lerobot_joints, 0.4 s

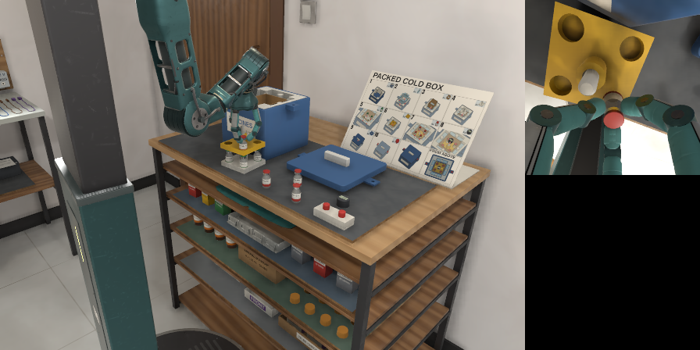R joints -17 1 115 39 -102 116, 357 151 984, 1 -2 -100, 6 -100 2, 21, tips 0 -17 152, 16 9 152, -17 10 152. Torso joints 839. Base. Camera -265 -881 1438, 50 75 -44, 83 -56 0
{"j1.pos": -16.8, "j2.pos": 1.1, "j3.pos": 114.9, "j4.pos": 38.7, "j5.pos": -101.8, "j6.pos": 116.4, "grip.pos": 14, "thumb_x.pos": 0.0, "thumb_y.pos": -17.2, "thumb_z.pos": 152.1, "index_x.pos": 16.3, "index_y.pos": 9.4, "index_z.pos": 151.9, "middle_x.pos": -17.1, "middle_y.pos": 9.9, "middle_z.pos": 151.6, "t1.pos": 838.8, "forward.pos": 0.0, "left.pos": 0.0, "turn_left.pos": 0.0}

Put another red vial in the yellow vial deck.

{"j1.pos": -12.7, "j2.pos": 2.0, "j3.pos": 122.1, "j4.pos": 40.9, "j5.pos": -108.3, "j6.pos": 121.0, "grip.pos": 22, "thumb_x.pos": 0.0, "thumb_y.pos": -24.3, "thumb_z.pos": 152.5, "index_x.pos": 21.8, "index_y.pos": 12.1, "index_z.pos": 152.5, "middle_x.pos": -21.2, "middle_y.pos": 12.5, "middle_z.pos": 152.5, "t1.pos": 838.9, "forward.pos": -0.1, "left.pos": 0.0, "turn_left.pos": 0.0}
